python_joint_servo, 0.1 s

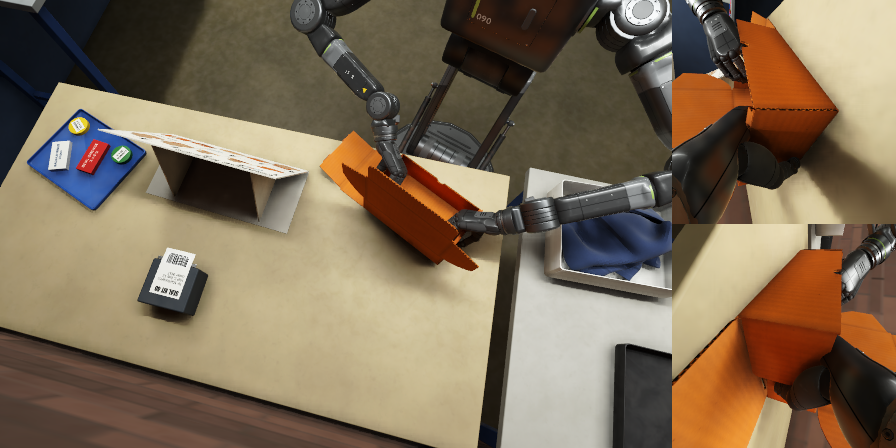R joints 48 43 -82 115 4 -39 -4, 458 -65 830, 77 -8 -64, 10 100 0, 0, tips 13 40 123, 20 52 125, 5 51 125, -13 50 121, -27 51 109. L joints 63 58 -90 104 86 -21 -72, 476 171 825, 60 -7 -80, 10 99 -1, 9, tips 21 -36 124, 21 -59 124, 4 -60 124, -13 -61 121, -27 -61 109. Torso joints 305. Base. Camera 866 85 1818, -26 -19 -95, -54 84 -2
right.servo_j([0.840, 0.757, -1.430, 2.014, 0.067, -0.686, -0.072])
right.gripper.move(0.000)
right.move_thumb(0.013, 0.040, 0.123)
right.move_index(0.020, 0.052, 0.125)
right.move_middle(0.005, 0.051, 0.125)
right.move_ring(-0.013, 0.050, 0.121)
right.move_little(-0.027, 0.051, 0.109)
left.servo_j([1.107, 1.013, -1.570, 1.815, 1.500, -0.372, -1.260])
left.gripper.move(0.009)
left.move_thumb(0.021, -0.036, 0.124)
left.move_index(0.021, -0.059, 0.124)
left.move_middle(0.004, -0.060, 0.124)
left.move_ring(-0.013, -0.061, 0.121)
left.move_little(-0.027, -0.061, 0.109)
torso.move(0.305)
base.move(0.000, 0.000, 0.000)

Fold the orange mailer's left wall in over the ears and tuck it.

right.servo_j([0.806, 0.760, -1.418, 2.006, -0.001, -0.666, -0.063])
right.move_thumb(0.015, 0.076, 0.103)
right.move_index(0.019, 0.030, 0.114)
right.move_middle(0.005, 0.038, 0.116)
right.move_ring(-0.011, 0.044, 0.118)
right.move_little(-0.027, 0.051, 0.108)
left.servo_j([1.075, 1.023, -1.575, 1.816, 1.474, -0.311, -1.298])
left.gripper.move(0.018)
left.move_thumb(0.017, -0.029, 0.124)
left.move_index(0.021, -0.066, 0.125)
left.move_middle(0.004, -0.066, 0.125)
left.move_ring(-0.013, -0.069, 0.121)
left.move_little(-0.027, -0.070, 0.109)
torso.move(0.304)
